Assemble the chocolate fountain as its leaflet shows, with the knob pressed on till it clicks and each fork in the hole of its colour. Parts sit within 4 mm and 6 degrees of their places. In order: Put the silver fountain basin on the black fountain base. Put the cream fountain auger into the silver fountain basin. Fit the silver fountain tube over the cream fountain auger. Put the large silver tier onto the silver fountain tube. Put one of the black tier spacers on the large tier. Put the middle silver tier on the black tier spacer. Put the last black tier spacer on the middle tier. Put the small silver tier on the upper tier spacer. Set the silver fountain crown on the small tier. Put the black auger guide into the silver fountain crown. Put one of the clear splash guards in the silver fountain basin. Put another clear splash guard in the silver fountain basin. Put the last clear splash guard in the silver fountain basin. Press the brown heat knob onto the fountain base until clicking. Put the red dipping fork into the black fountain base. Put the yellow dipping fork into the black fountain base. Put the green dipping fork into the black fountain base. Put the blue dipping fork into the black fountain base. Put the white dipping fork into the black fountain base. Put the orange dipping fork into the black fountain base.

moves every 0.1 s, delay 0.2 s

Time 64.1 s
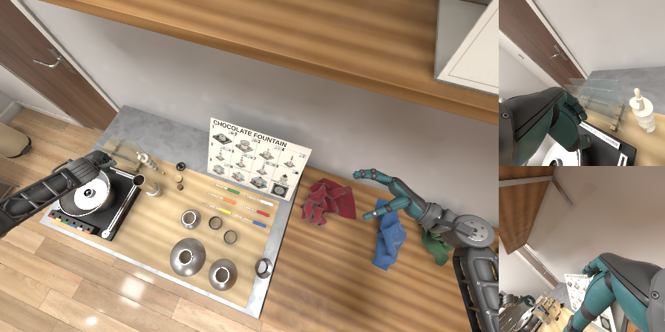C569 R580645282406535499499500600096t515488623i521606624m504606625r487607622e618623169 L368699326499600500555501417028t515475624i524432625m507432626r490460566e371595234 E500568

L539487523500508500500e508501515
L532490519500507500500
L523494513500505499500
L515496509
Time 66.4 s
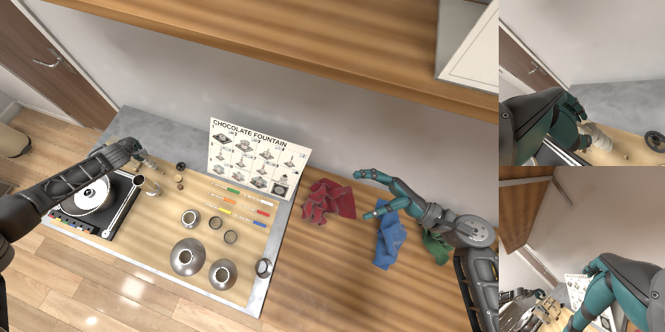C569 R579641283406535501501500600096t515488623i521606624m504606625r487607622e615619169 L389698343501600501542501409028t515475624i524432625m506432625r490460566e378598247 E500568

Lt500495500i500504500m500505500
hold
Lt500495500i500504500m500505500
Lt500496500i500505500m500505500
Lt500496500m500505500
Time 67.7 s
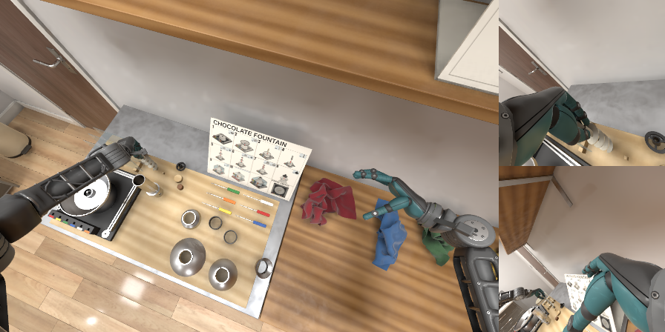C569 R579641283406535501501500600096t515488623i521606624m504606625r487607622e615619169 L389698343501600501542501409006t516466625i524446626m507443626r490460566e378598247 E500568

Lt500492498i499499499m500504499
Li499501499r500500497
Lm500504498r500500497
hold
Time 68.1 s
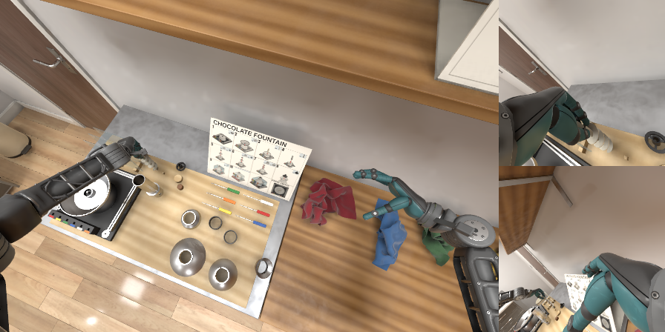C569 R579641283406535501501500600096t515488623i521606624m504606625r487607622e615619169 L389698343501600501542501409004t516464625i523445625m506444626r490460563e378598247 E500568

Lr500499498
Lr500499498
L500499500
L500494500
L500488500
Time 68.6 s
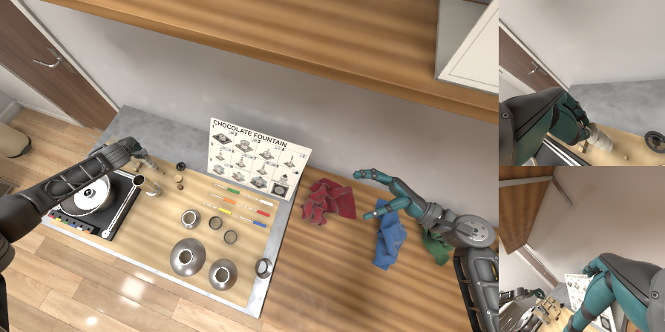C569 R579641283406535501501500600096t515488623i521606624m504606625r487607622e615619169 L389698342501600501542501409004t516464624i523445625m507444625r490459560e378598247 E500568

L498483499
L495479496
L487474489500501500500e483480486
L479470482500502500500
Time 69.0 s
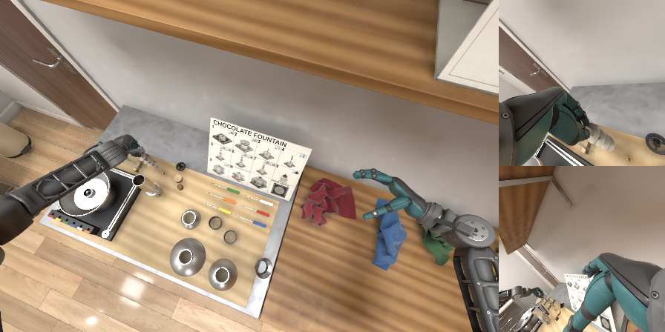C569 R579641283406535501501500600096t515488623i521606624m504606625r487607622e615619169 L388693342501600501542501409004t516464624i523445625m507444625r490459559e376596246 E500568

L472468477500502500500m499505498
L470467474500502500500m499506498
L468467474500503500500
L466469475500503500500t500493498m500505498r500499499
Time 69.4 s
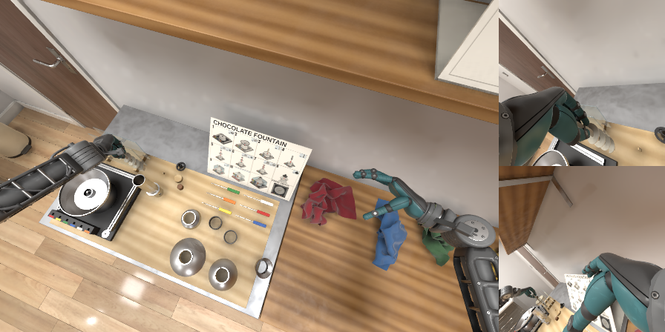C569 R579641283406535501501500600096t515488623i521606624m504606625r487607622e615619169 L379679334500600502539502408004t516464624i523445625m506444625r490459559e367586237 E500568

L463472476500504500500t499493498
L460477476501505500500
L456486476501505500500i500503500r500500499
L454495476501504500500
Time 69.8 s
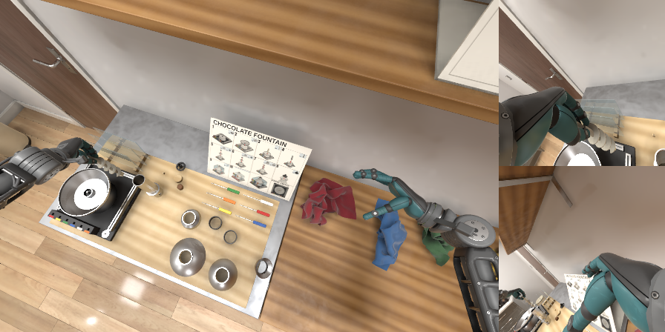C569 R579641283406535501501500600096t515488623i521606624m504606625r487607622e615619169 L363666323500600502534502406004t516464624i523445625m506445626r490458559e360576222 E500568

L454503476501504500500m500506497
L455508476500503501500t499492498i499502499
L460510479500503501500
L468511483
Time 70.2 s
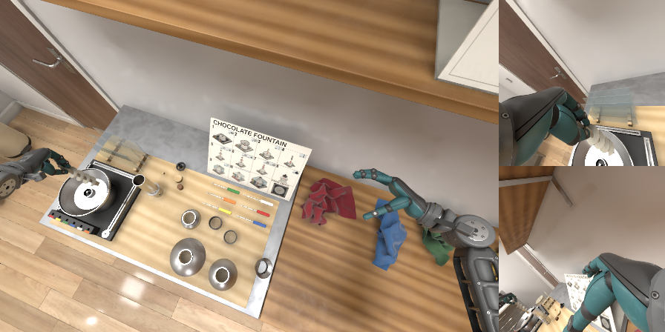C569 R579641283406535501501500600096t515488623i521606624m504606625r487607622e615619169 L341666312499600504528504404004t516464624i524446625m506445625r490458558e358570211 E500568

L480510490
L492509496
L499505500
hold
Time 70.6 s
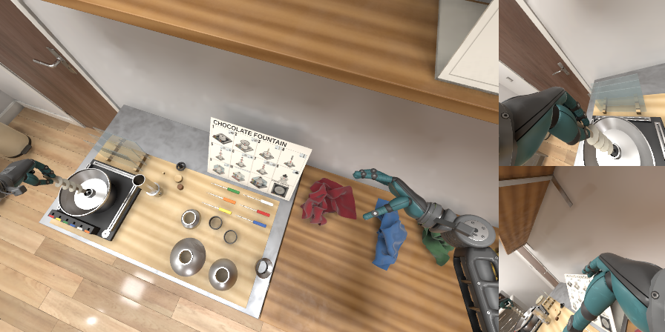C569 R579641283406535501501500600096t515488623i521606624m504606625r487607622e615619169 L331670307499600504526504404004t516464625i523446625m506445625r490458558e358571211 E500568

L500500500
hold
hold
L500500500
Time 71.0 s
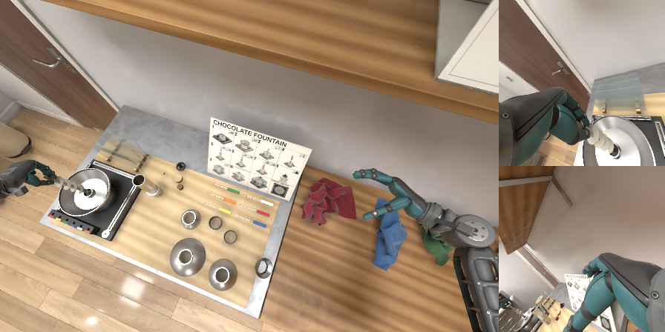C569 R579641283406535501501500600096t515488623i521606624m504606625r487607622e615619169 L331671307499600504526504404004t516464625i523446625m506445625r490458558e358571211 E500568

hold
Lt498493497i500501499r500500499
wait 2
L500500500500502500500
L500500500500504500500
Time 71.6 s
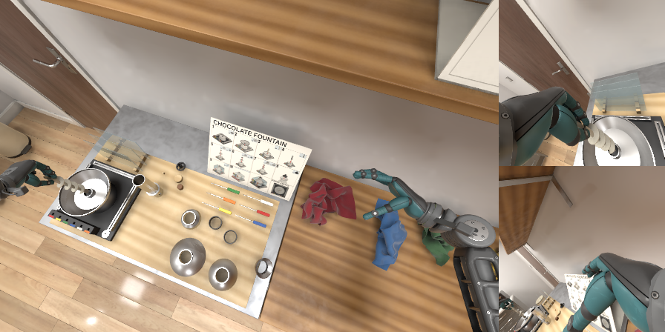C569 R579641283406535501501500600096t515488623i521606624m504606625r487607622e615619169 L331671307499600504526504404004t516464624i524446625m506445625r490458557e358571211 E500568

L499500500499505500500
L499500500499507500500
L500500500500506500500
L500500500500504500500
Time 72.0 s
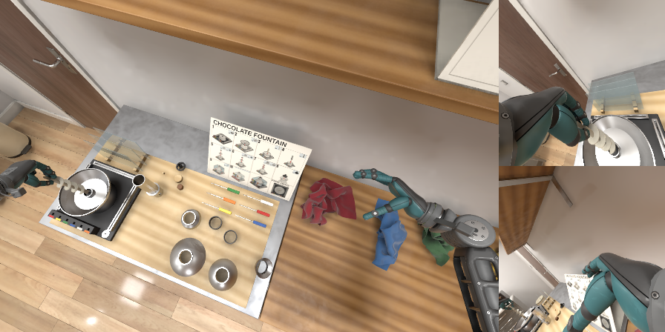C569 R579641283406535501501500600096t515488623i521606624m504606625r487607622e615619169 L331671307499600503520503402004t515464624i524446625m506445625r490458557e358571211 E500568

hold
hold
hold
hold
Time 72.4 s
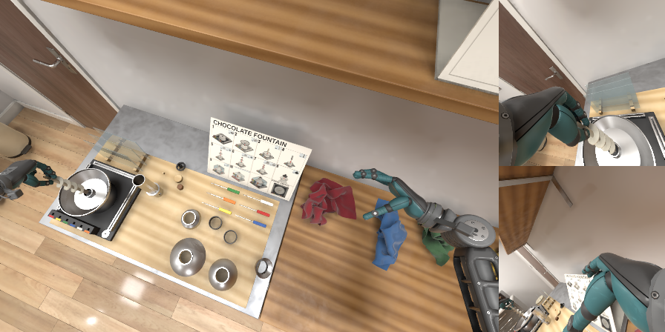C569 R579641283406535501501500600096t515488623i521606624m504606625r487607622e615619169 L331671307500600503515503401004t515464624i524446625m506445625r490458557e358572212 E500568

hold
hold
L500500500500501500500
hold
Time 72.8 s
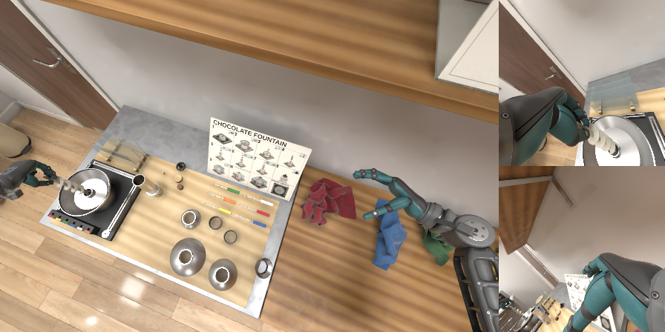C569 R579641283406535501501500600096t515488623i521606624m504606625r487607622e615619169 L331671307500600503515503401004t515464624i524446625m506445625r490458557e358572212 E500568

hold
hold
L500501500500499500500
L501503500501498501500
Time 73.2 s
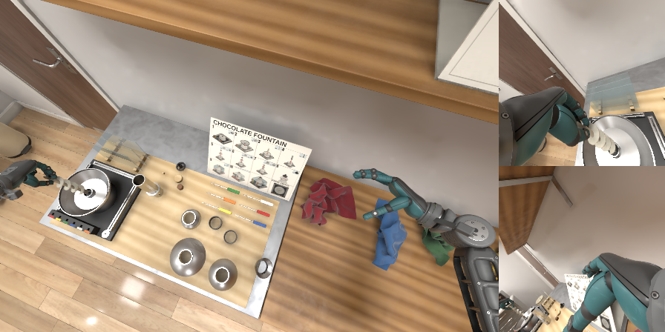C569 R579641283406535501501500600096t515488623i521606624m504606625r487607622e615619169 L331671307500600503514503401004t515464624i524446625m506445625r490458557e358572212 E500568

L501505500501499502500
L500506500
L500508500500499501500
L500509499
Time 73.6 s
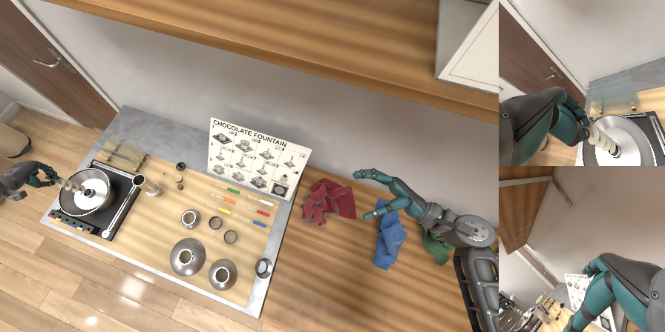C569 R579641283406535501501500600096t515488623i521606624m504606625r487607622e615619169 L331672307498600504515504401004t515464624i524446625m506445625r490458557e358572212 E500568

L502511498
L501511499
L502510498
hold
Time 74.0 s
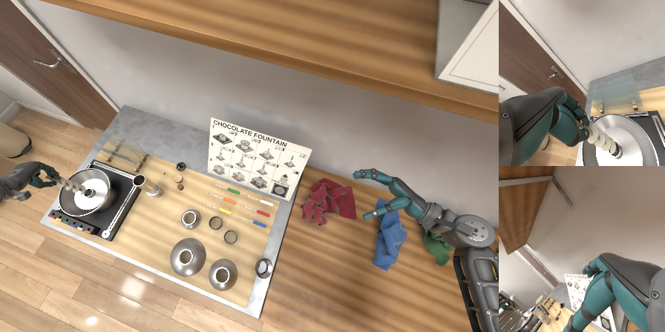C568 R579641283406534501501500600096t515488623i521606624m504606625r487607622e615619169 L331674307497600505517505402003t515464624i524445625m506446624r490458557e358573213 E500568

hold
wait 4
L504507497
L504505497
L503503497
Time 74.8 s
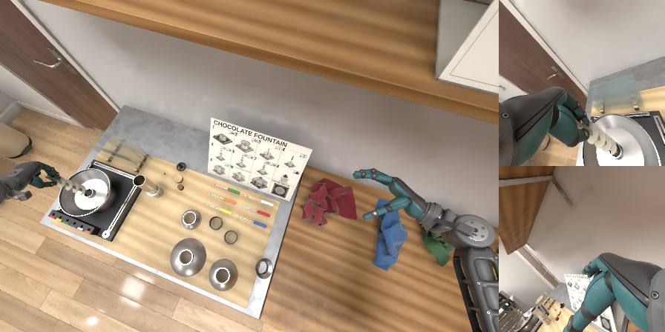C568 R579642283406534501501500600096t515488623i521606624m504606625r487607622e615619169 L331675308497600505517506402003t515465624i524445625m506447624r490458557e358574213 E500568

L502502497
L502502498
hold
hold
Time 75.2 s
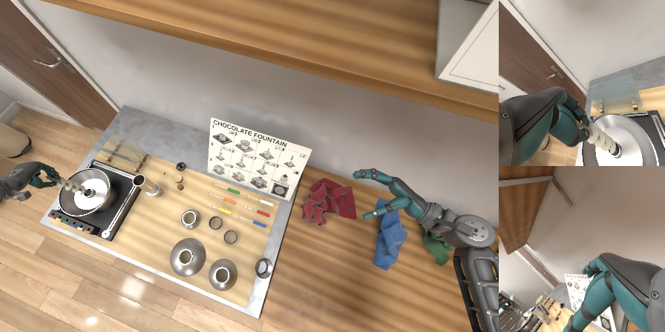C568 R579641283406535501501500600096t515488623i521606624m504606625r487607622e615619169 L331674307497600504516505401004t515465624i524445625m506447624r490458557e358573213 E500568

hold
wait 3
L501501499500499500500
L501501498500499501500
L501503498500499501500
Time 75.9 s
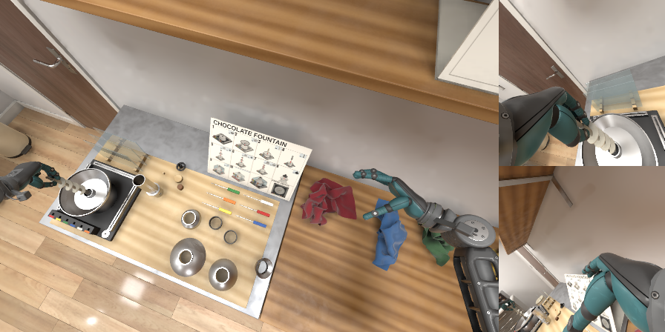C568 R579641283406535501501500600096t515488623i521606624m504606625r487607622e615619169 L331674307497600504517505402004t515465624i524445625m506447624r490458557e358573213 E500568

L500506499
L501509499
L502512498
L503515497
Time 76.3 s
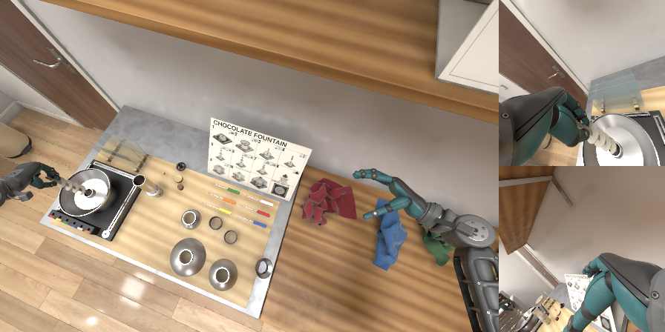C568 R579641283406534501501500600096t515488623i521606624m504606625r487607622e615619169 L331674307496600505518506402003t515465624i524445625m506447624r490458557e358573213 E500568

L504517496t501491498i499503499m500502500
hold
L507516494
hold
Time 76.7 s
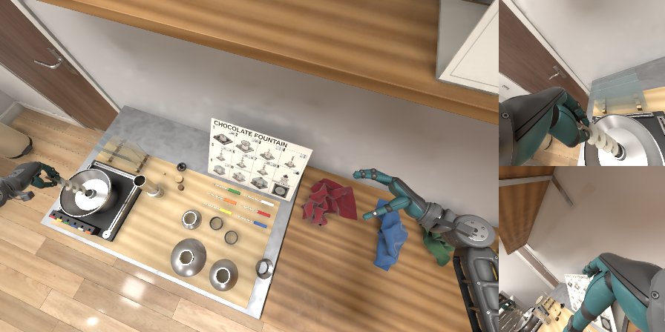C568 R579642283406534501501500600096t515488623i521606624m504606625r487607622e615619169 L330675308495600506518507402004t515466624i523447624m506448622r490458557e359574214 E500568

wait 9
L507511494
L507506494
L506502495
L504499497
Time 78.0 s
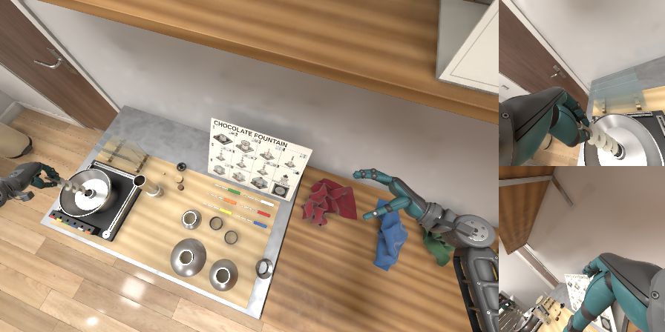C568 R579642283406534501501500600096t515488623i521606624m504606625r487607622e615619169 L330675307495600506518506402004t515467625i523447624m506448622r490458557e359574214 E500568

L502497499
L501496500
Lt499494499i500502500r500500501
Lr500500502
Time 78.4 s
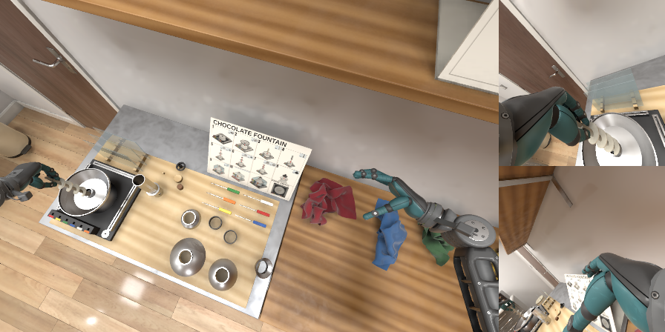C569 R579641283406535501501500600096t515488623i521606624m504606625r487607622e615619169 L331674307496600504518505402004t516465625i523445625m506447624r490458557e358573212 E500568

Lm500503499
hold
hold
hold
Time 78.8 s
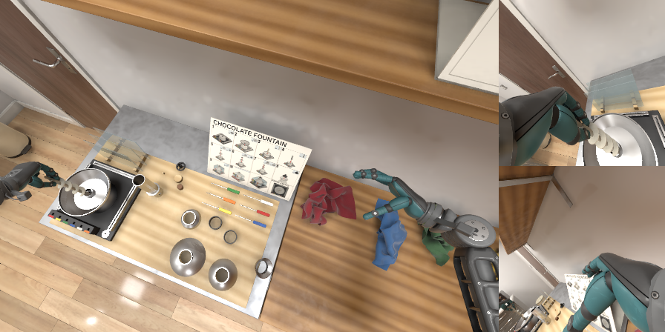C569 R579641283406535501501500600096t515488623i521606624m504606625r487607622e615619169 L331674307496600504518505402004t515466625i524445625m506447624r490458559e358572212 E500568

hold
hold
L500500500501499501500
L500500500501498502500
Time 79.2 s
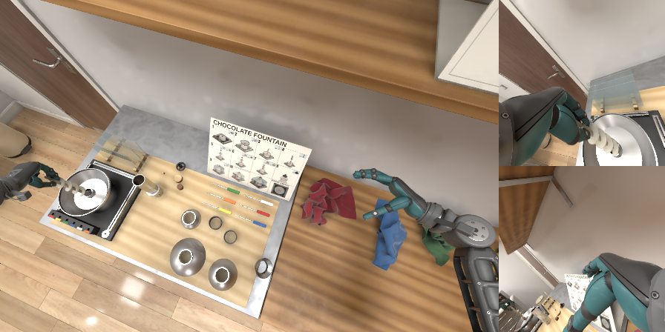C569 R579641283406535501501500600096t515488623i521606624m504606625r487607622e615619169 L331674307496600504518505402005t515466625i524446625m507447624r490458559e358572212 E500568

L499500499502497503500
L499499500503497503500
L500499500503497502500
L501499501502498502500
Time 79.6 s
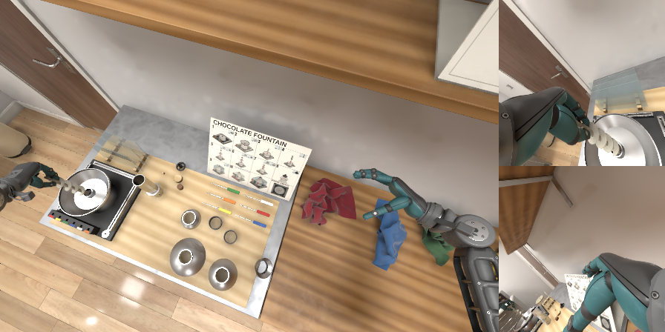C569 R579641283406535501501500600096t515488623i521606624m504606625r487607622e615619169 L331673307493600507521508403004t515466625i524446625m507447624r490458559e358572212 E500568

hold
hold
L500500499500499500500
hold
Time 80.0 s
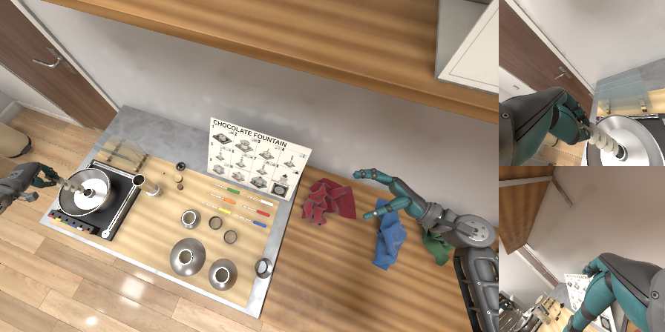C569 R579641283406535501501500600096t515488623i521606624m504606625r487607622e615619169 L331673307490599509523511403004t515466625i524446625m507447624r490458559e358572211 E500568

L500500500
hold
hold
L500501501
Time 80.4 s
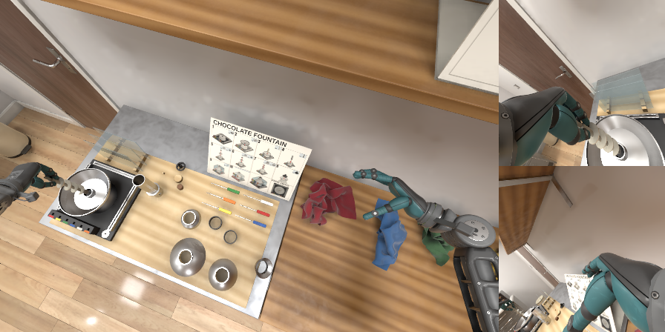C569 R579641283406535501501500600096t515488623i521606624m504606625r487607622e615619169 L331673307490599509524511403004t515466625i524446625m507447624r490458559e358572211 E500568

L499502501
L499502501
L499502501
L499501501
